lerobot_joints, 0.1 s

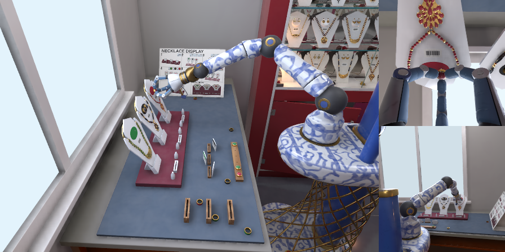R joints 50 59 47 76 25 -2 -128, 806 -220 1070, 90 1 -43, 20 87 45, 15, tips 0 -16 133, 14 8 133, -13 8 133. Torso joints 585. Base. Camera 563 904 1602, 5 -83 -55, -100 -6 -1
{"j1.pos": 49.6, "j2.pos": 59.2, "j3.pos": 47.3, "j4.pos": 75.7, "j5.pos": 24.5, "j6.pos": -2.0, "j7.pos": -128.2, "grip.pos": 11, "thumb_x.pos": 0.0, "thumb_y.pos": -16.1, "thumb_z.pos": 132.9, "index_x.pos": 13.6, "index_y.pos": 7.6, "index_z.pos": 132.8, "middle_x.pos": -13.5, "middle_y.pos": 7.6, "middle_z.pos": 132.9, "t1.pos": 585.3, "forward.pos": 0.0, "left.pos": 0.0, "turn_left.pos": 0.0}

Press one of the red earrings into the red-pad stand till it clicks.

{"j1.pos": 48.4, "j2.pos": 59.4, "j3.pos": 46.2, "j4.pos": 74.6, "j5.pos": 24.9, "j6.pos": -2.0, "j7.pos": -127.7, "grip.pos": 0, "thumb_x.pos": 0.0, "thumb_y.pos": -5.2, "thumb_z.pos": 125.8, "index_x.pos": 0.6, "index_y.pos": -0.4, "index_z.pos": 122.8, "middle_x.pos": -0.5, "middle_y.pos": -1.4, "middle_z.pos": 122.8, "t1.pos": 585.3, "forward.pos": 0.1, "left.pos": 0.1, "turn_left.pos": 0.0}
